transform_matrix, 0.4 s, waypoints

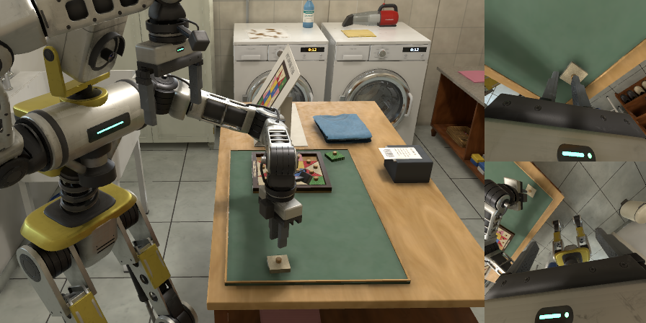R 340 -33 438, 0 0 -100, 0 -100 0, 110. L 454 160 70, -1 1 -100, 89 -46 -1, 25. Base. Camera 876 -600 743, -50 72 -48, 83 56 -1
right matrix: 1.000 -0.001 0.001 0.340 -0.001 -1.000 0.002 -0.033 0.001 -0.002 -1.000 0.438; gripper: 0.110
left matrix: 0.457 0.889 -0.011 0.454 0.889 -0.457 0.008 0.160 0.002 -0.014 -1.000 0.070; gripper: 0.025
base: 0.000 0.000 0.000

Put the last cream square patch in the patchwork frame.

left matrix: 0.451 0.892 -0.002 0.469 0.892 -0.451 0.000 0.141 -0.001 -0.001 -1.000 0.055
